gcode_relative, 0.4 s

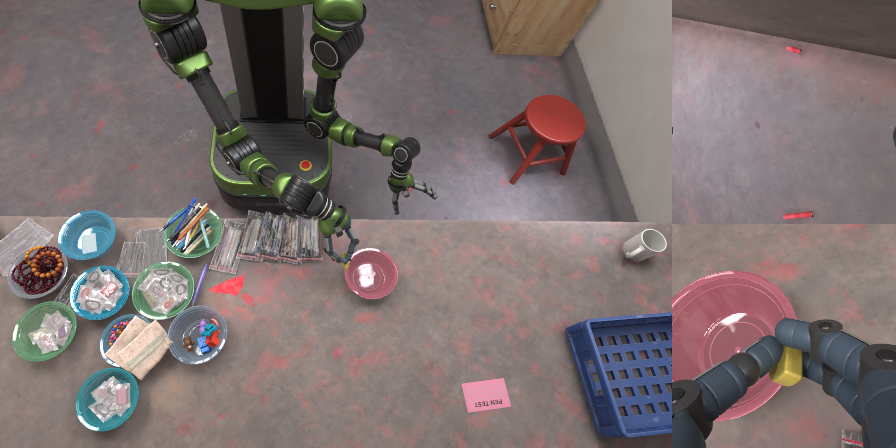R 640 249 541, 65 29 -70, 34 -94 -8, 0, tips 0 -9 145, 12 4 144, -12 12 147. L 332 537 298, 31 57 -76, 21 -82 -53, 126, tips 0 75 145, 12 -74 147, -12 -74 147. Camera 1069 139 1672, -43 7 -90, 2 100 7

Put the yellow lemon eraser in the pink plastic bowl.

T1 G91 G1 X-15.9 Y39.0 Z-6.7 A0.0 B-2.4 C7.5 S0.0
